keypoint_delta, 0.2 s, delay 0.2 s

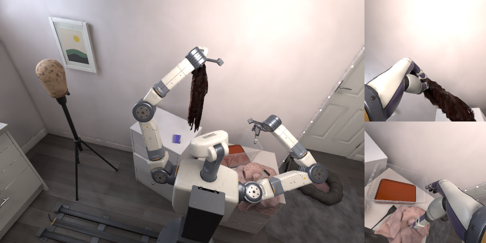R 533 800 843, 0 100 0, 21 0 98, 96, tips 15 -12 123, 21 106 124, 4 106 125, -13 107 122, -28 104 102. L 145 409 958, 13 82 56, -17 57 -80, 0, tips 11 -37 125, 17 -52 126, 7 -45 63, -10 -43 56, -22 -42 51. Base. Camera 1257, 6 65 76, 100 -9 0

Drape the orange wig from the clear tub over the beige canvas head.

R500500500 L500499499500503496502498503t507469486i506530484m500500501r500500500l501500500 B500629498
